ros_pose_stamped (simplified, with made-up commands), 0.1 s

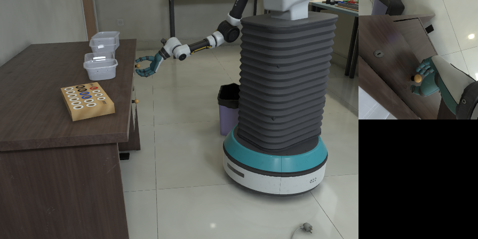R 578 -474 634, 98 -19 0, -5 -25 -97, 43, tips 15 18 124, 21 76 125, 4 76 126, -12 77 122, -27 79 109. Base. Camera 1290 1174 1141, -45 -78 -42, -86 51 -3
pose: {position: {x: 0.5782, y: -0.4736, z: 0.6338}, orientation: {x: -0.513, y: 0.484, z: -0.600, w: 0.377}}
gripper: {position: 0.0434}
thumb: {thumb_x: 0.0149, thumb_y: 0.0177, thumb_z: 0.1243}
index: {index_x: 0.0209, index_y: 0.0759, index_z: 0.1254}
middle: {middle_x: 0.0039, middle_y: 0.0762, middle_z: 0.1255}
ring: {ring_x: -0.0124, ring_y: 0.0769, ring_z: 0.1217}
little: {little_x: -0.0273, little_y: 0.0791, little_z: 0.1094}
base: {forward: 0.0000, left: 0.0000, turn_left: 0.000}

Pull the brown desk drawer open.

pose: {position: {x: 0.5780, y: -0.4736, z: 0.6337}, orientation: {x: -0.513, y: 0.485, z: -0.600, w: 0.377}}
gripper: {position: 0.0341}
thumb: {thumb_x: 0.0149, thumb_y: 0.0227, thumb_z: 0.1243}
index: {index_x: 0.0209, index_y: 0.0708, index_z: 0.1254}
middle: {middle_x: 0.0038, middle_y: 0.0712, middle_z: 0.1255}
ring: {ring_x: -0.0124, ring_y: 0.0719, ring_z: 0.1217}
little: {little_x: -0.0273, little_y: 0.0751, little_z: 0.1094}
